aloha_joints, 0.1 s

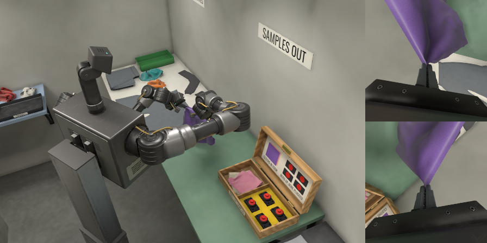R joints 87 28 -99 104 -57 -46 20, 646 -140 288, 70 12 -70, 47 66 58, 2. L joints 37 -1 -18 98 -67 -87 -48, 646 73 284, 70 -12 -70, -47 67 -58, 2. Torso joints 926. Base. Camera -519 -956 1376, 58 53 -61, 61 -78 -9
[0.646, -0.019, -0.309, 1.708, -1.172, -1.516, -0.831, 0.02, 1.511, 0.496, -1.721, 1.824, -0.993, -0.796, 0.354, 0.02, 0.926, 0.000, 0.000, 0.000]

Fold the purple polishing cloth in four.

[0.647, -0.017, -0.307, 1.706, -1.172, -1.524, -0.831, 0.00, 1.512, 0.490, -1.725, 1.815, -1.007, -0.796, 0.358, 0.00, 0.926, 0.000, 0.000, 0.000]
